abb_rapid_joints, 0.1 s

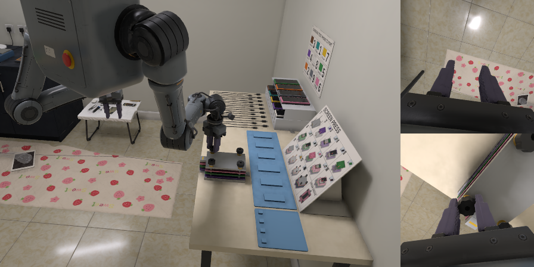R joints 13 -6 -27 76 71 -91 143, 451 -123 98, 0 0 -100, -11 -99 0, 29. L joints -32 7 -1 134 29 -102 16, 244 292 188, 1 -1 -100, -65 76 -2, 44. Torso joints 613. Base. Camera -447 -761 828, 67 53 -52, 64 -77 3
T_ROB_R: MoveAbsJ [13.0,-5.6,-26.8,76.3,71.0,-91.1,142.6], vmax, fine, tool0;
T_ROB_R: g_MoveTo 29.0;
T_ROB_L: MoveAbsJ [-31.7,6.8,-0.7,133.6,29.3,-102.4,16.2], vmax, fine, tool0;
T_ROB_L: g_MoveTo 43.8;
Set_torso [613.4];
Set_base [0.0,0.0,0.0];

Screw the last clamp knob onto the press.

T_ROB_R: MoveAbsJ [13.7,-6.4,-26.5,75.1,75.3,-90.6,154.6], vmax, fine, tool0;
T_ROB_R: g_MoveTo 22.6;
T_ROB_L: MoveAbsJ [-31.7,6.8,-0.7,133.7,29.3,-102.5,16.3], vmax, fine, tool0;
